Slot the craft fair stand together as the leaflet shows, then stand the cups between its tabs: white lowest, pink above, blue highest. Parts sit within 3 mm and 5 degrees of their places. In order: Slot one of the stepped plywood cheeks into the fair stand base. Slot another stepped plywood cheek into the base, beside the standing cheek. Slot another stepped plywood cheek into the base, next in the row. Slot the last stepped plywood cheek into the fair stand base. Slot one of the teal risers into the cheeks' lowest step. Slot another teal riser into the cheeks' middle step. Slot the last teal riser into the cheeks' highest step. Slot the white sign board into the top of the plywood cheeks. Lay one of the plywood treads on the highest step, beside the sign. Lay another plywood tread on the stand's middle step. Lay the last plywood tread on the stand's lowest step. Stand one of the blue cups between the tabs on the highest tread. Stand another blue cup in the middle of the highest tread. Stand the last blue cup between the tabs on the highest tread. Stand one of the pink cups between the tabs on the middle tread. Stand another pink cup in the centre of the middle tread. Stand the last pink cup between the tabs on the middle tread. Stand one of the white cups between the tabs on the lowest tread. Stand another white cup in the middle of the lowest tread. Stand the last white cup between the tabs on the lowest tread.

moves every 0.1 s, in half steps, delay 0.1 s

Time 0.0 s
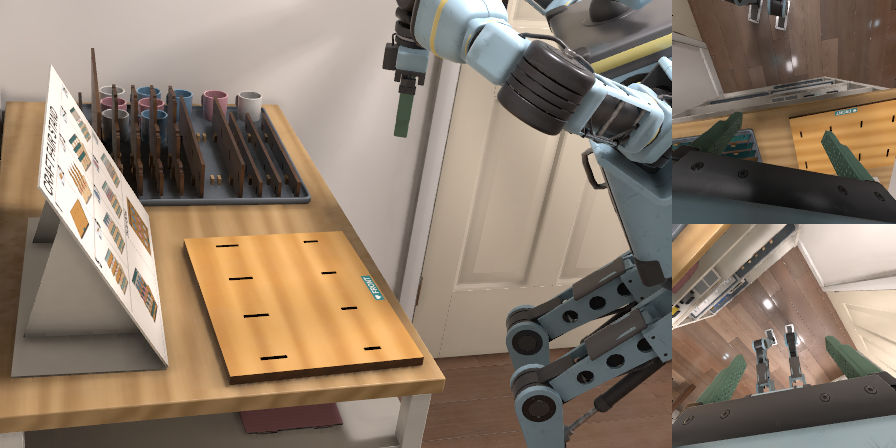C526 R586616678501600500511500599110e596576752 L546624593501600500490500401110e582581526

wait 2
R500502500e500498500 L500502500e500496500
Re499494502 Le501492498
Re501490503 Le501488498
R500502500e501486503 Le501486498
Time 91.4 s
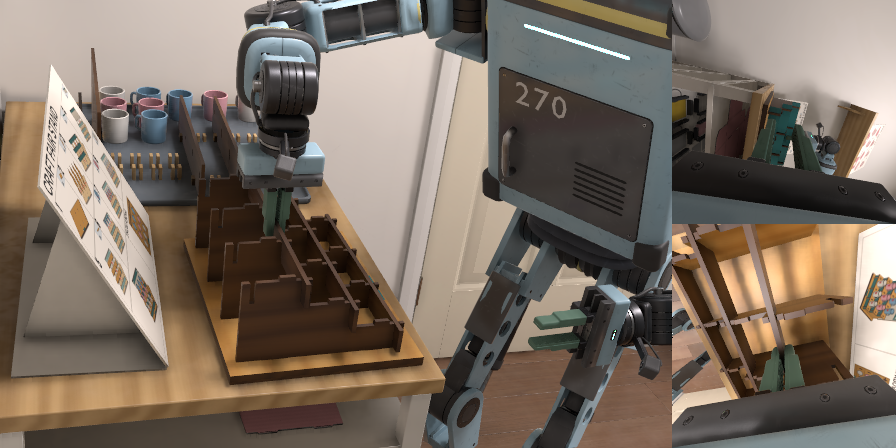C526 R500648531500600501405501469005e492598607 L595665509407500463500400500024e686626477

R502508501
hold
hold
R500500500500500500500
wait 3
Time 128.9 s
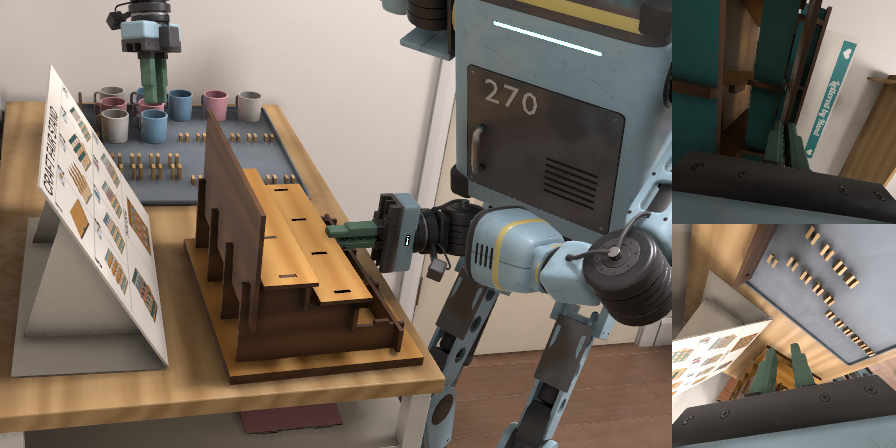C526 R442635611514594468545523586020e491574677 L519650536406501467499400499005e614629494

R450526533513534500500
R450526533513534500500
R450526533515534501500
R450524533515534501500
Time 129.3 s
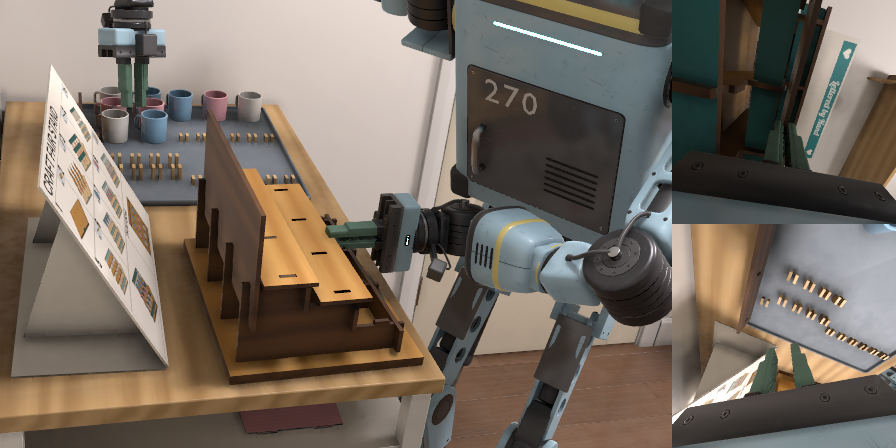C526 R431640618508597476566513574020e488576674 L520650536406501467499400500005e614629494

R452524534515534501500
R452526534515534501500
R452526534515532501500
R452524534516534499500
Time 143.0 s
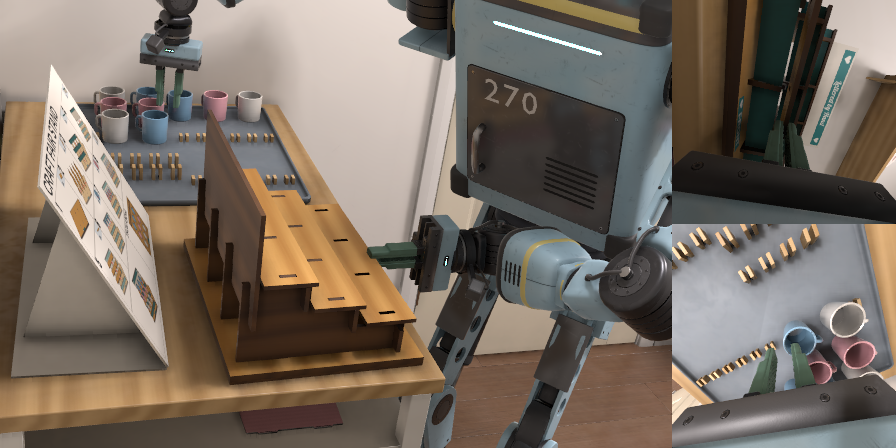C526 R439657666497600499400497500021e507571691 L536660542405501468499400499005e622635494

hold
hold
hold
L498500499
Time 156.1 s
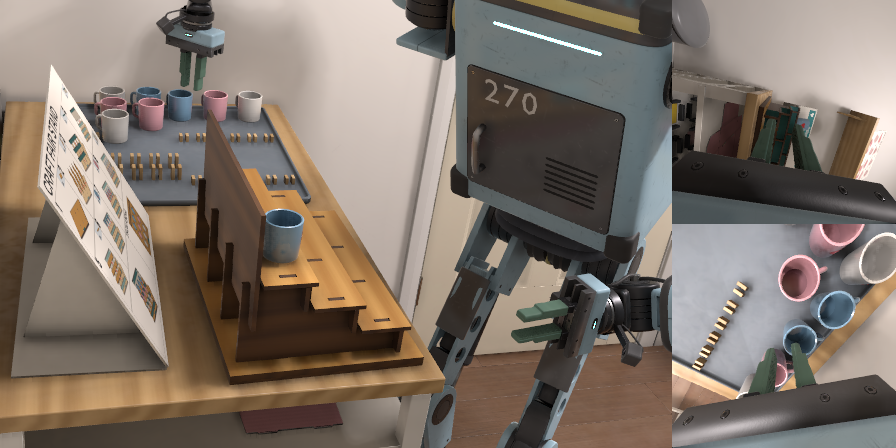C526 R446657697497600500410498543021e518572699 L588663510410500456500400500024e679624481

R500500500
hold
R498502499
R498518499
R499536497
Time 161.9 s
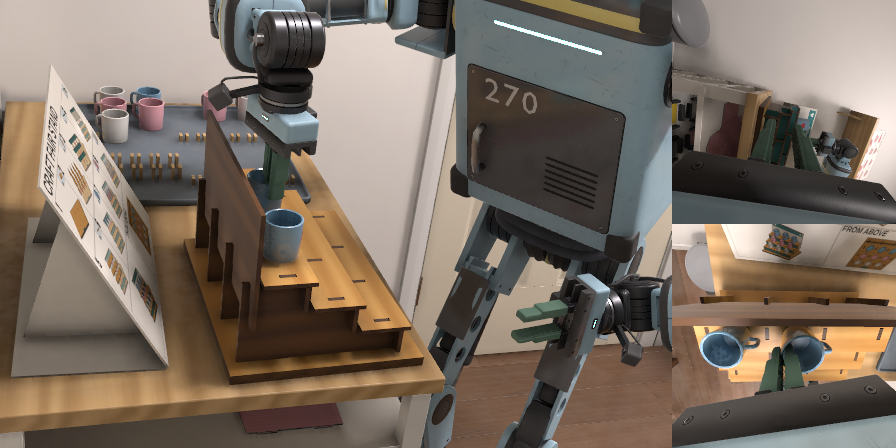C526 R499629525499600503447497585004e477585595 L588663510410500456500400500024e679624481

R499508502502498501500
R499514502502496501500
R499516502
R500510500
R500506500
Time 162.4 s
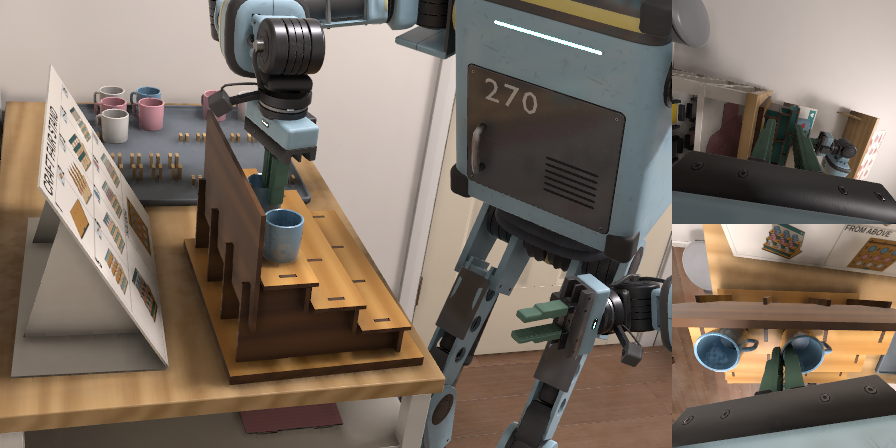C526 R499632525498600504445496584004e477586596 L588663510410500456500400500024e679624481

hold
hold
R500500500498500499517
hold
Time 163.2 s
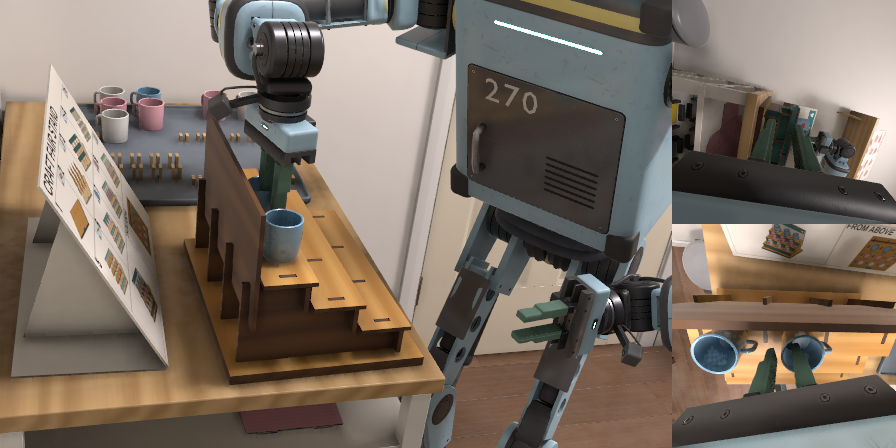C526 R499631525499600504445496584021e477586596 L588663510410500456500400500024e679624481

R495446515500498500500
R484444541500494500500
R471462566500490500500
R465496588500486500500e478492589
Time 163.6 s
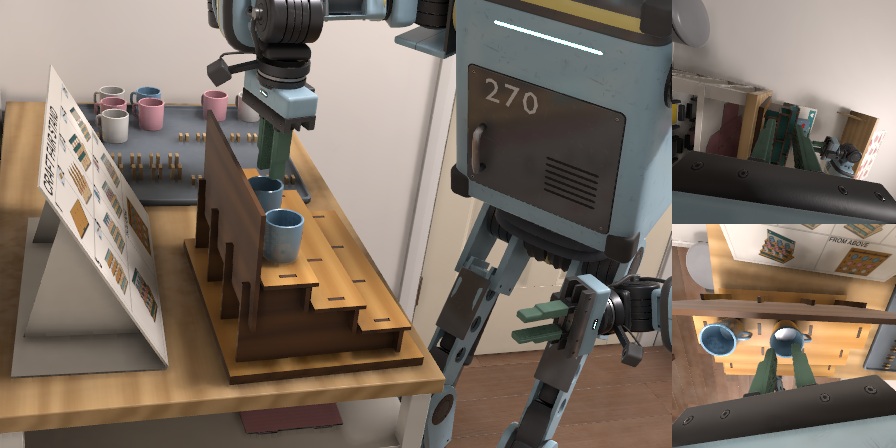C526 R495621533498600503442496581021e474582603 L588663510410500456500400500024e679624481

R461516597500484500500
R460520598500482500500
R459520600500482500500
R460522598502484501500
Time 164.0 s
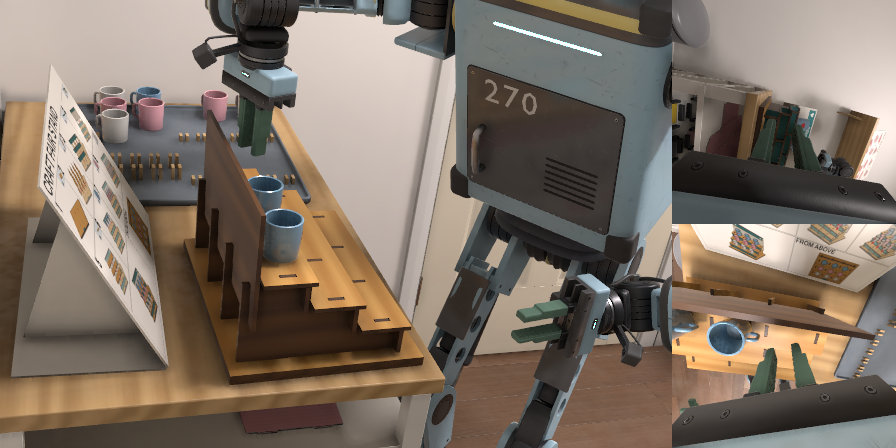C526 R487625554498600502432497573021e472582627 L588663510410500456500400500024e679624481

R459522600502484501500
R460520598501484498500
R460520598501484498500
R462520599500484500500
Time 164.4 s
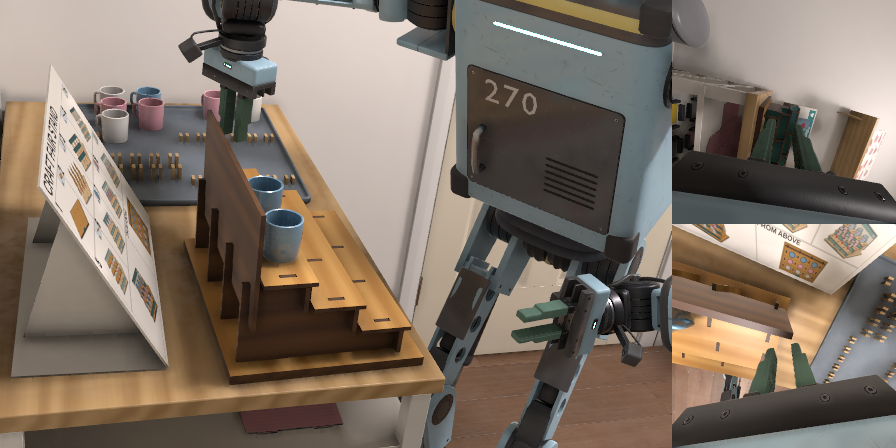C526 R478630576498600502423497564021e476581651 L588663510410500456500400500024e679624481

R462520599501484503500
R459520600502484501500
R459520600500484500500
R459520600500484500500
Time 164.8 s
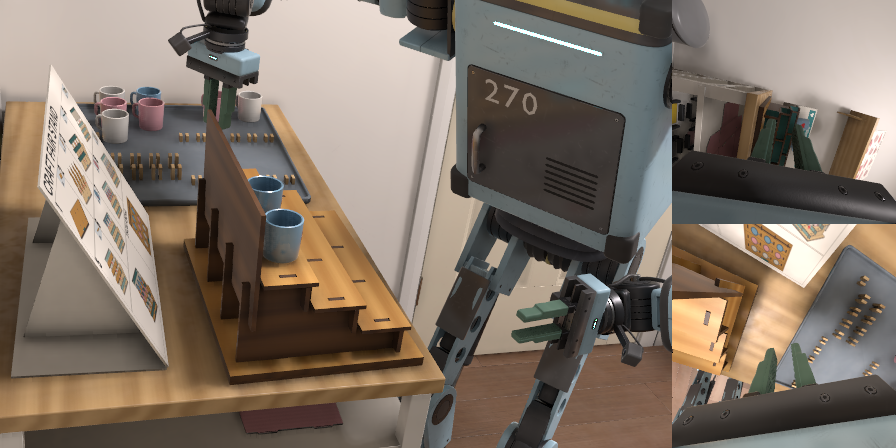C526 R470634598497600502416497554021e487576672 L588663510410500456500400500024e679624481

R461520601502484501500e555478568
R461522601502484501500e556482562
R460520598500482500500e553480551
R460520598500482500500e548480542
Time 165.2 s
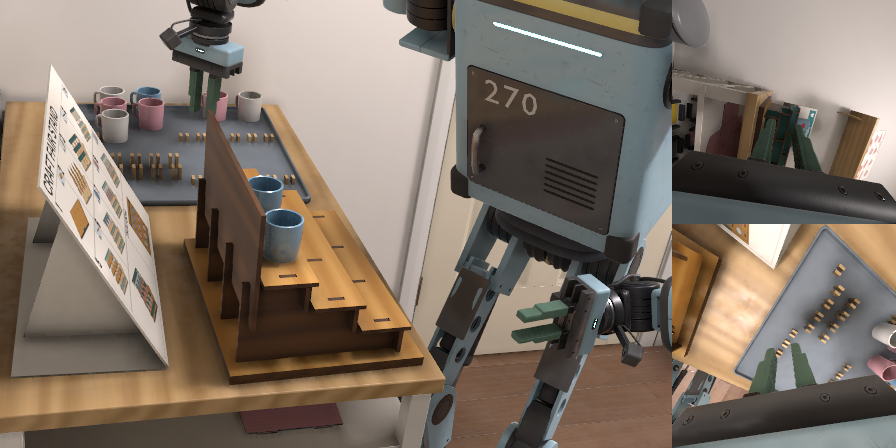C526 R461638619497600501410497543021e499571685 L588663510410500456500400500024e679624481

R462522599502484501500e545484536
R461520601502484501500e542488532
R461520601500484500500e535488524
R462520599500484500500e529492519
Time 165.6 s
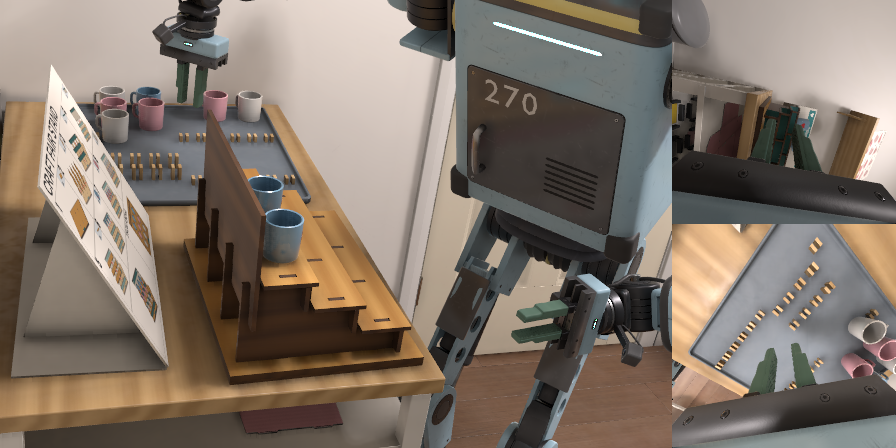C526 R453643641497600500405497532021e508568692 L588663510410500456500400500024e679624481

R462520599502484501500e525500517
R462520599501482503500e517500511
R461520601500482500500e510502507
R461520601500484500500
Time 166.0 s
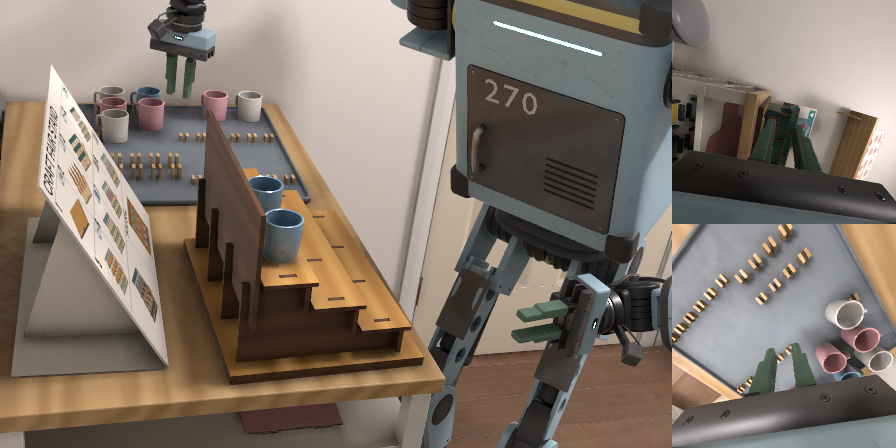C526 R444648662497600500402497520021e511568694 L588663510410500456500400500024e679624481

R462520599500484500500
R462522599502482501500
R462520597502482501500
R462520597502484501500
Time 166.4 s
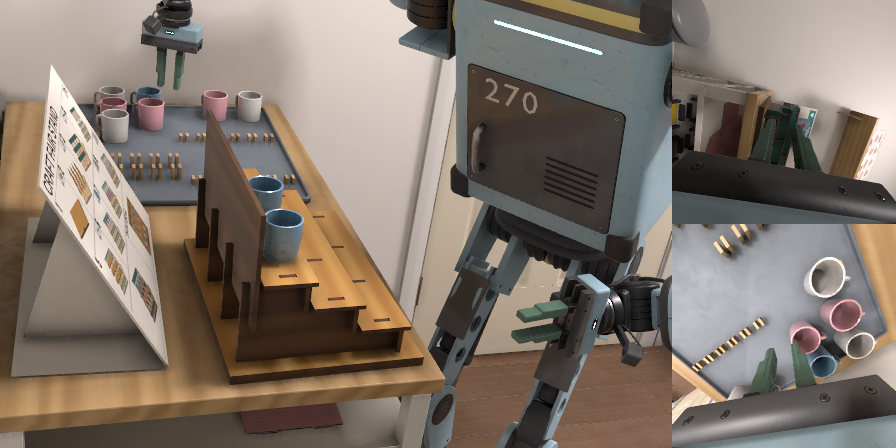C526 R436652684497600499400497508021e509571693 L588663510410500456500400500024e679624481

R466520586500486500500
R475522559500490500500
R486520533502494501500
R494510513
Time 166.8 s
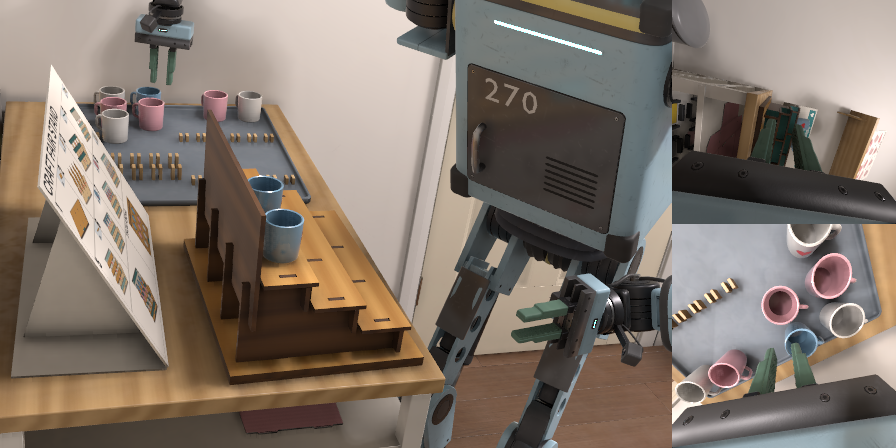C526 R430657698497600498400497500021e503575689 L588663510410500456500400500024e679624481

hold
hold
hold
R499516502500506500500
R497534501500510500500
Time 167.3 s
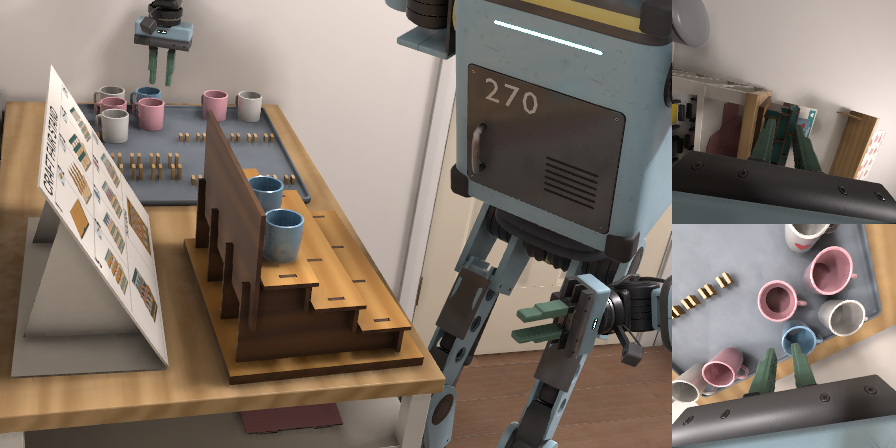C526 R430657698497600499400497500021e503575689 L588663510410500456500400500024e679624481

R498544499
R498544499e487522489
R500528500e495512493
Re498506499
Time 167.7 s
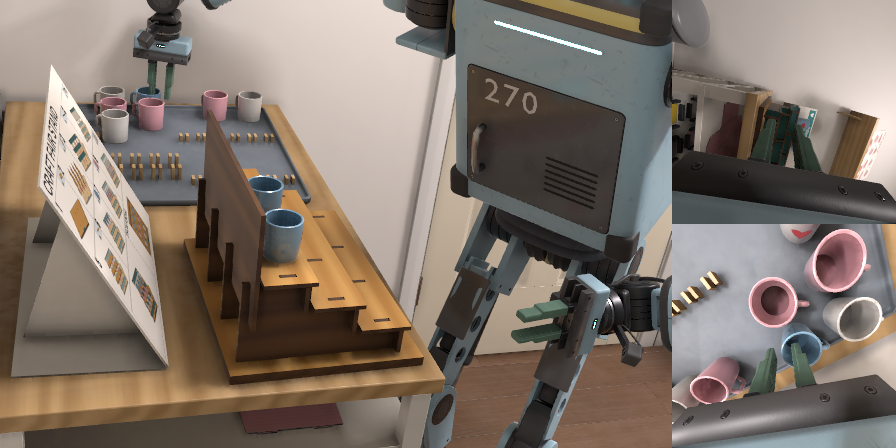C526 R430667698497600499400497504021e500579686 L588663510410501456499400500024e679625481

hold
hold
hold
R500500500500502500478
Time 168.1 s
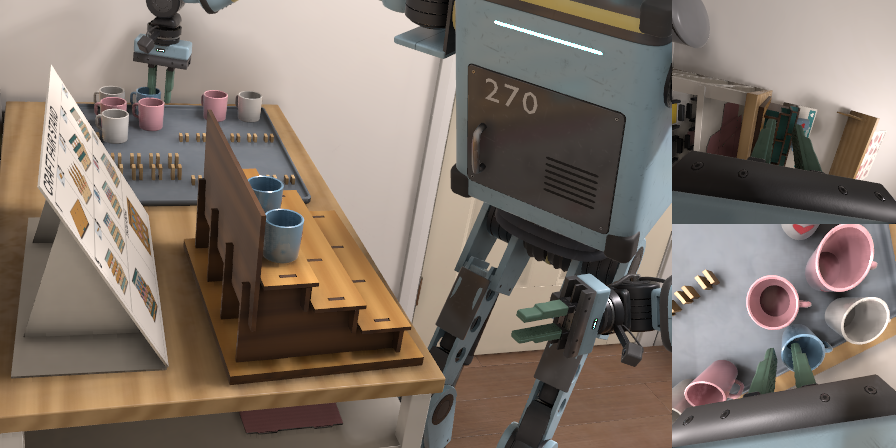C526 R430667698497600499400497504021e500579686 L588663510410500456500400500024e679624481

R500500500
hold
hold
hold
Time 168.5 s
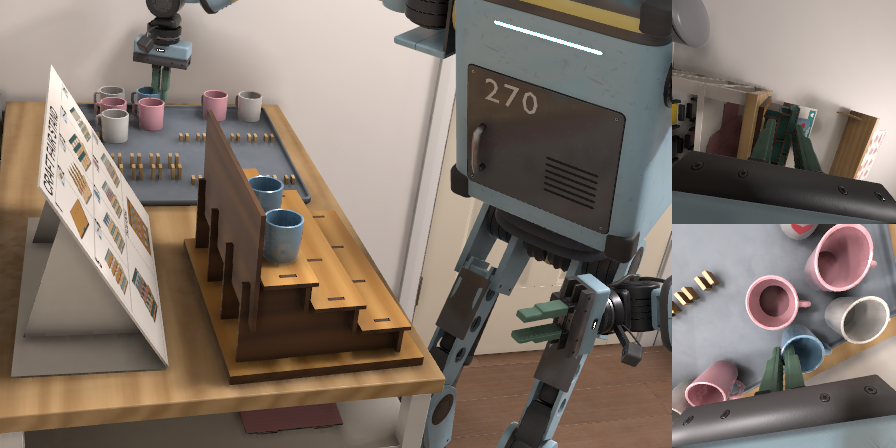C526 R430667698497600499400497505004e500579686 L588663510410500456500400500024e679624481

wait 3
R501478498
R501452498
R511426496
R522414487500504500500
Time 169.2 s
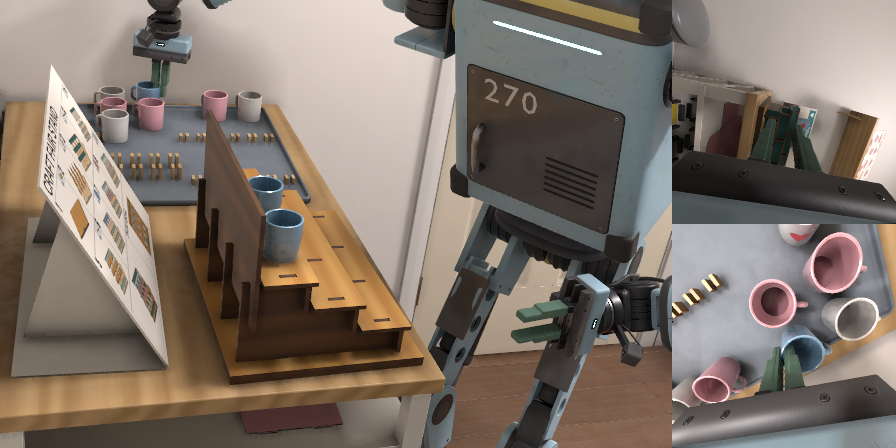C526 R430660698497600499400497505004e504576690 L588663510410500456500400500024e679624481

R546430471500508500500
R569456452500512500500
R575476435498514499500
R568484422498516499500
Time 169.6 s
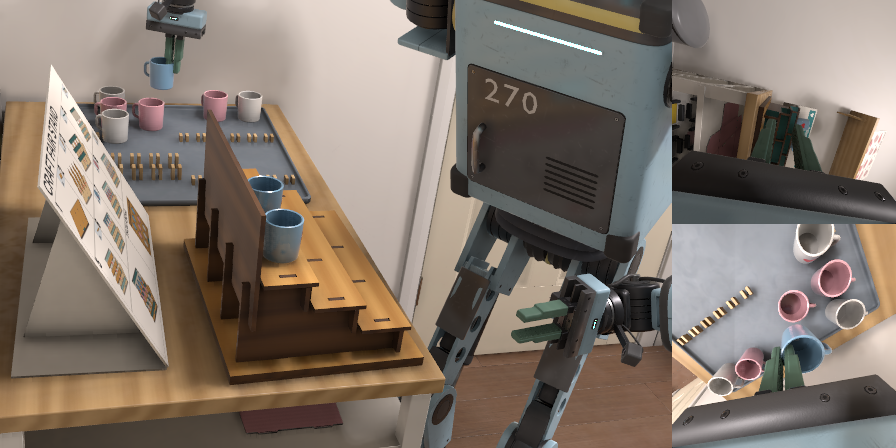C526 R441646690496600500401496512004e518567698 L588663510410500456500400500024e679624481

R554488411498516499500
R542488403498518499500
R535488399498518499500
R533488398498518499500e489498495
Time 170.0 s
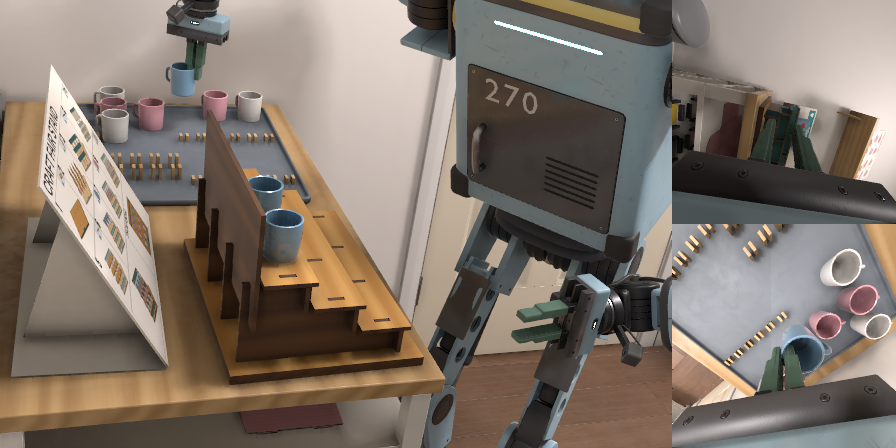C526 R453643671496600501403496524004e521562698 L588663510410500456500400500024e679624481

R531488397498518499500e482504491
R530486399500518500500e475502487
R531486397500518500500e468504484
R531486397498518499500e462508481
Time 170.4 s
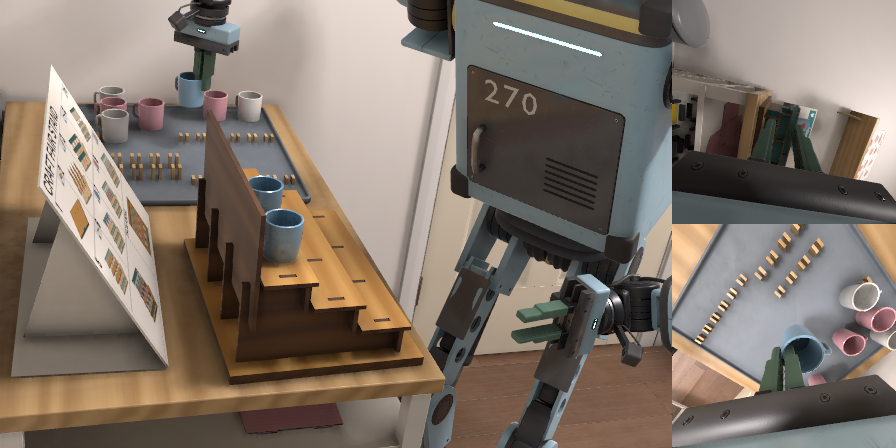C526 R460640649496600502407496537004e516563696 L588663510410500456500400500024e679624481

R530486399498518499500e454514475
R533486398498518499500e450518470
R533486398500518500500e443520462
R531486397500518500500e437526455
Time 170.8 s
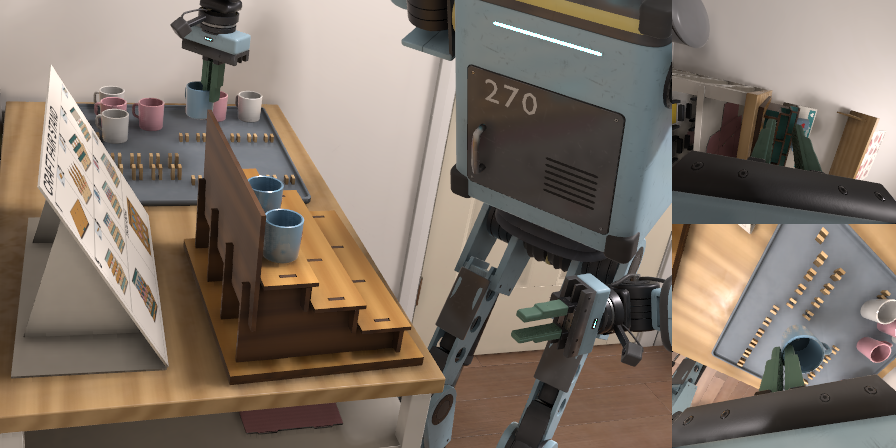C526 R467637627497600502413496549004e504567689 L588663510410500456500400500024e679624481

R530486399498518499500e437530448
R533486398498520499500e436532441
R532484400500520500500
R532484400500518500500
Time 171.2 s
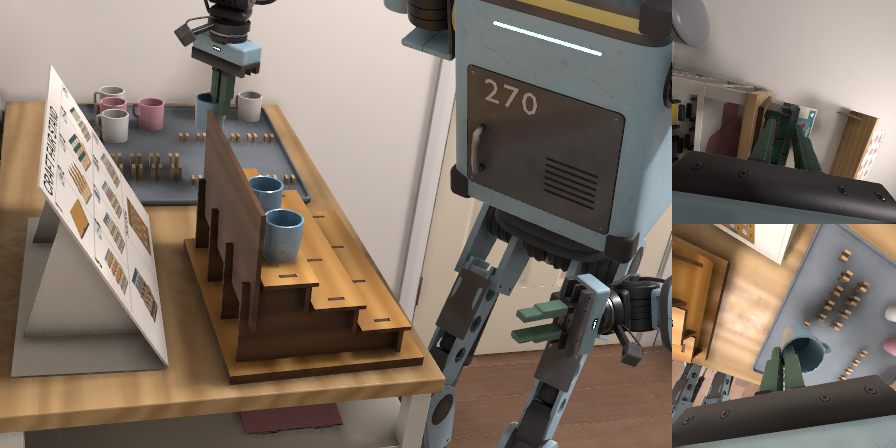C526 R473634605497600503421496561004e490574676 L588663510410500456499400500024e679625481

R533484398498518499500
R532486400498518499500
R533486398500518500500e450530394
R532486400501518498500e459522390
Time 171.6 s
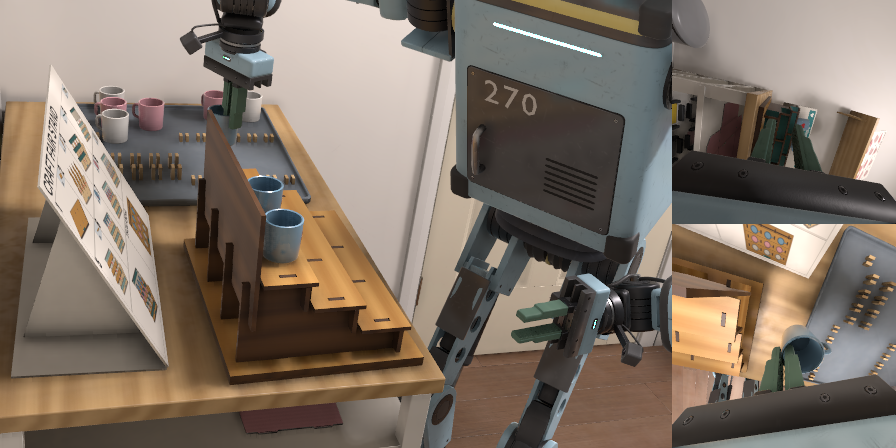C526 R480631584498600503430496571004e478582655 L588663510410500456500400500024e679624481

R533486398500518500500e467520387
R535488399500518500500e475518385
R532486400500518500500
R530486408500516500500
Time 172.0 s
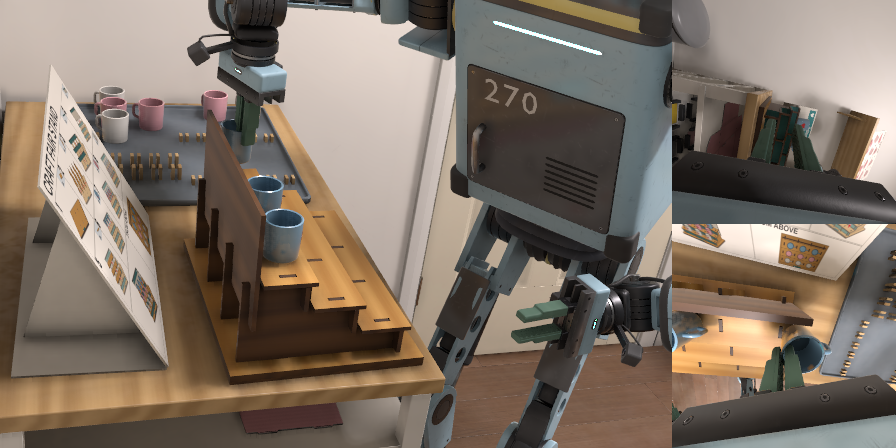C526 R487628562498600504440496580004e472586630 L588663510410500456499400500024e679625481

R522502433500512500500
R513518462
R505516485498502499500
R502506496
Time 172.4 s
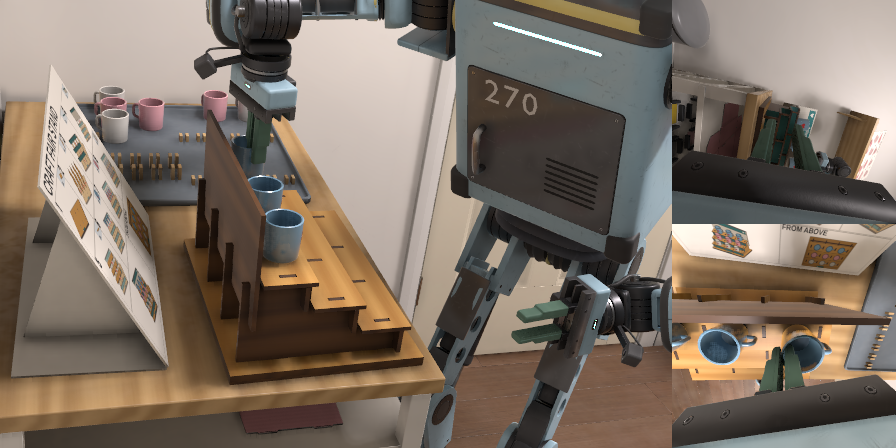C526 R491629549499600505446495584004e472588619 L588663510410500456500400500024e679624481

hold
hold
R500506500500496500500
R499512502500492500500
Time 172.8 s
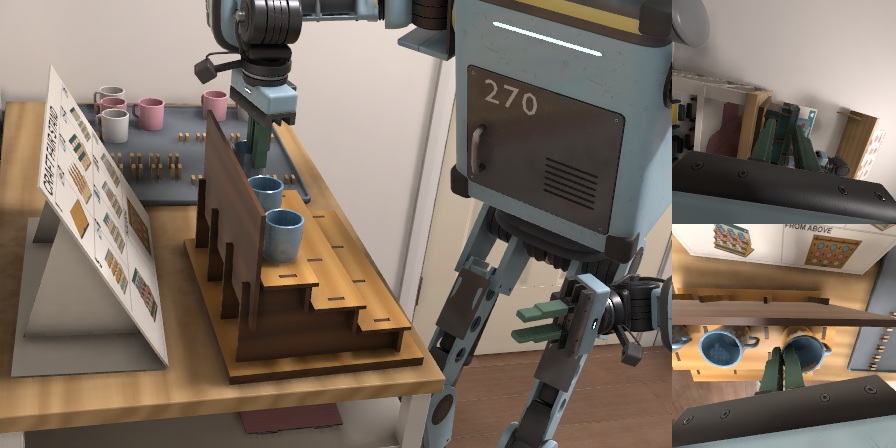C526 R491629549499600504446496584004e472588620 L588663510410500456500400500024e679624481

R501514503500492500500
R502512501
hold
R500502500
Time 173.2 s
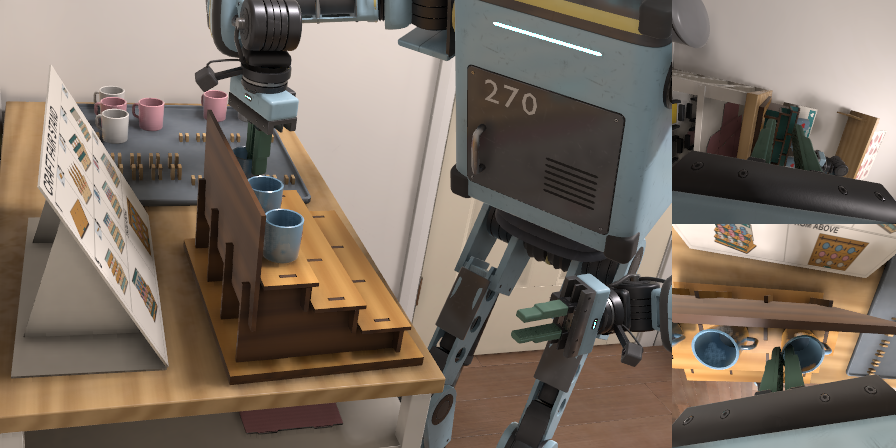C526 R491632549499600504442496582004e472589620 L588663510410500456500400500024e679624481

hold
R500502500500500500500
R500502500500500500517
hold
hold
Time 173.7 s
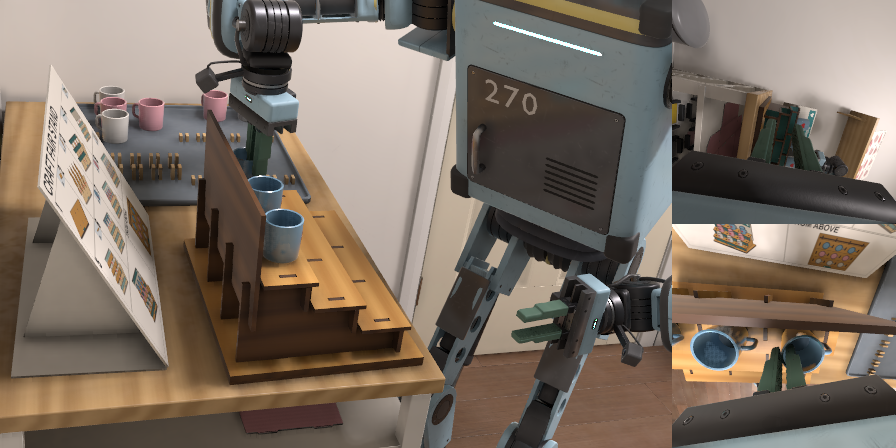C526 R491632549499600504442496582021e472589620 L588663510410500456500400500024e679624481

hold
R500496500
R500476500
R498454504
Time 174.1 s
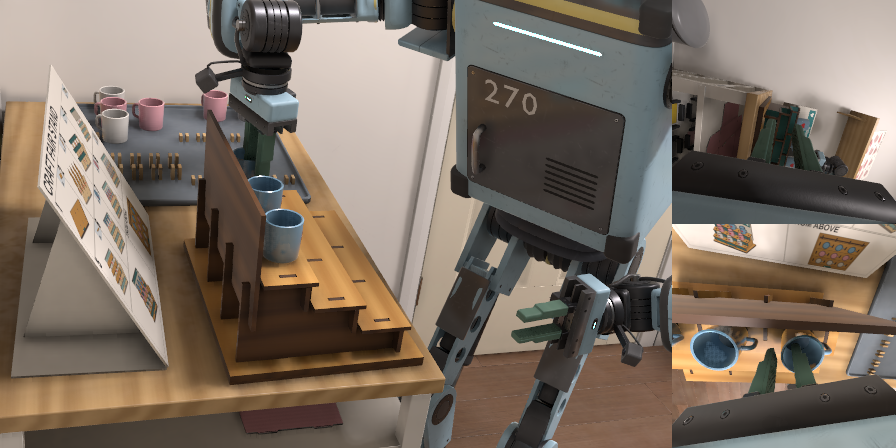C526 R491630549499600504442496582021e472588620 L588663510410500456500400500024e679624481

R496446525500496500500
R490452551500494500500
R484478577500492500500
R482508594500492500500
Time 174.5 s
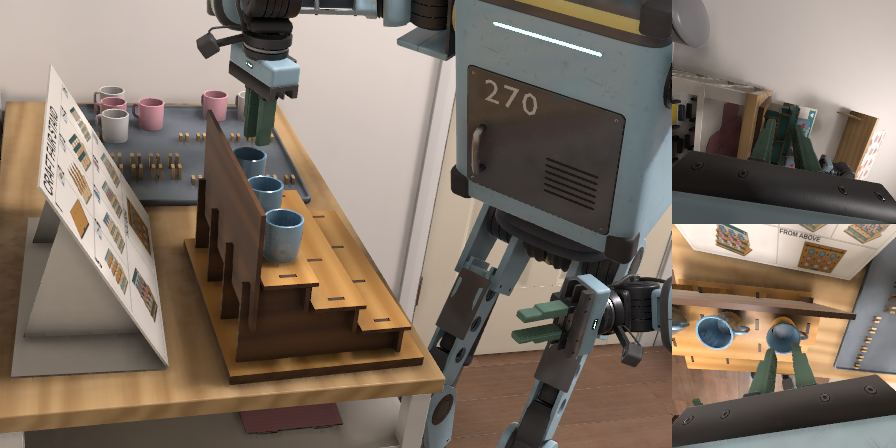C526 R489621559498600503439496579021e472584629 L588663510410500456500400500024e679624481

R480522602500492500500
R481524600500490500500
R481524600500490500500
R480524602500490500500
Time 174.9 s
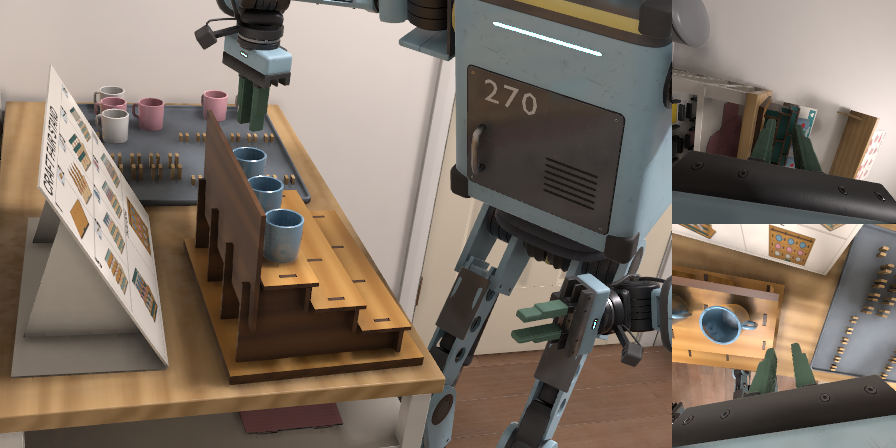C526 R485626581498600503434496575021e478581655 L588663510410500456500400500024e679624481

R481522600502490501500
R481522600502490501500
R481522600500492500500
R480524602500492500500e577462588
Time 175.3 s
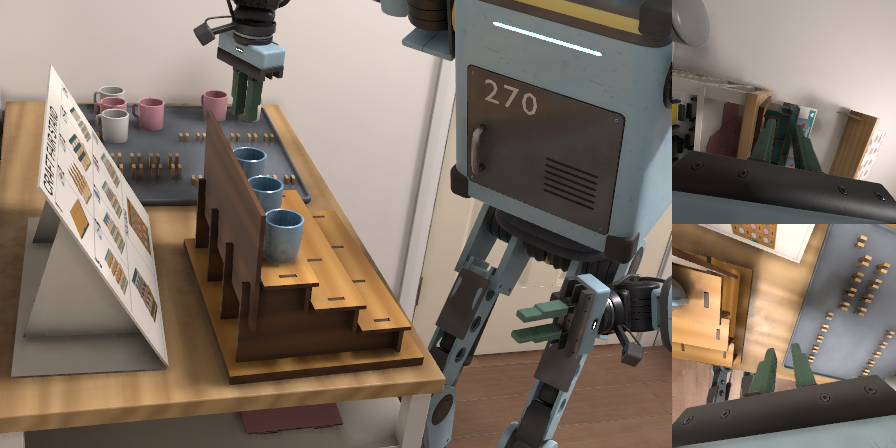C526 R482631603498600503429496570021e491572677 L588663510410500456500400500024e679624481

R481524605500490500500
R480522602500490500500
R482524603502490501500
R483522601502490501500
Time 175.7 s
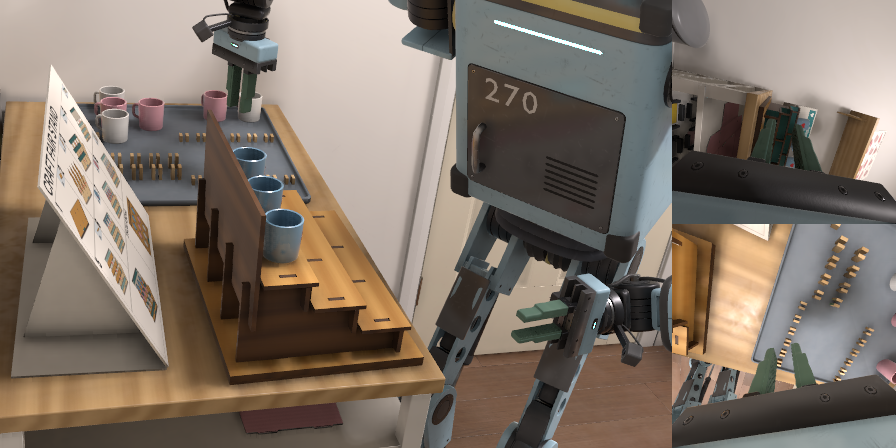C526 R478637625498600502424497565021e509565692 L588663510410500456500400500024e679624481

R482522603502490501500e574476539
R480522602500490500500
R480524602500490500500
R482524603502490501500
